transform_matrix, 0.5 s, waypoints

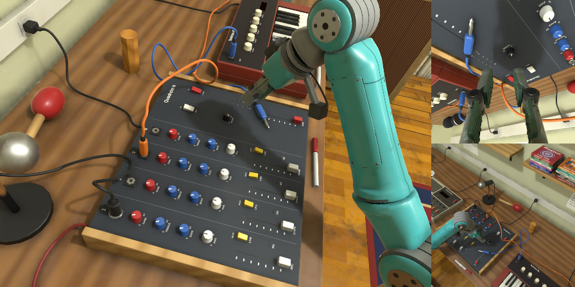R 791 -403 155, 36 -22 -90, 62 78 6, 27. Camera 808 95 576, 6 -64 -77, -97 -23 12
matrix: -0.694 0.621 0.363 0.791 0.583 0.782 -0.223 -0.403 -0.422 0.057 -0.905 0.155; gripper: 0.027

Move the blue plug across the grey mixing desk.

matrix: -0.483 0.857 0.179 0.765 0.804 0.515 -0.296 -0.452 -0.346 0.001 -0.938 0.116
